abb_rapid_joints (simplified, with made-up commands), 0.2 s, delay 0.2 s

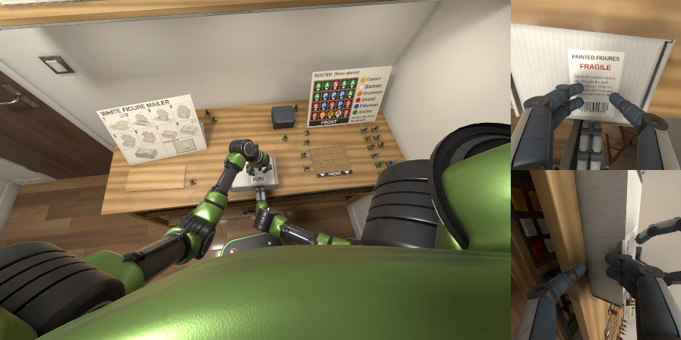R joints -51 -25 97 -19 -63 65, 359 -94 39, 86 -11 -50, 50 -6 87, 27, tips 0 -23 146, 12 22 147, -12 22 147. L joints -35 13 78 36 -74 112, 453 -108 92, 0 2 -100, -14 -99 -2, 37, tips 0 28 147, 12 -26 147, -12 -25 146. Torso joints 786. Base. Head -12 66. Camera 91 -14 949, 40 -9 -91, -21 -98 0
T_ROB_R: MoveAbsJ [-50.5,-25.0,97.2,-19.0,-62.5,65.1], v10, fine, tool0;
T_ROB_R: g_MoveTo 27.1;
T_ROB_R: Set_thumb [0.0,-22.6,145.6];
T_ROB_R: Set_index [11.5,21.6,147.1];
T_ROB_R: Set_middle [-11.5,21.7,147.1];
T_ROB_L: MoveAbsJ [-34.6,12.7,77.9,35.6,-74.1,111.6], v10, fine, tool0;
T_ROB_L: g_MoveTo 36.6;
T_ROB_L: Set_thumb [0.0,28.3,146.5];
T_ROB_L: Set_index [11.5,-25.8,146.8];
T_ROB_L: Set_middle [-11.5,-24.9,146.3];
Set_torso [786.2];
Set_base [0.0,0.0,0.0];
Set_head [-12.3,65.9];

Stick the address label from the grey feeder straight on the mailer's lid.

T_ROB_R: MoveAbsJ [-50.6,-25.0,97.2,-19.1,-62.5,65.2], v10, fine, tool0;
T_ROB_R: g_MoveTo 26.8;
T_ROB_R: Set_thumb [0.0,-23.3,145.4];
T_ROB_R: Set_index [11.5,21.2,147.0];
T_ROB_R: Set_middle [-11.5,21.3,147.3];
T_ROB_L: MoveAbsJ [-33.7,15.4,73.3,36.0,-73.1,109.7], v100, fine, tool0;
T_ROB_L: g_MoveTo 34.4;
T_ROB_L: Set_thumb [0.0,26.7,146.2];
T_ROB_L: Set_index [11.5,-24.7,146.8];
T_ROB_L: Set_middle [-11.5,-25.2,146.4];
Set_base [-0.1,0.0,0.0];
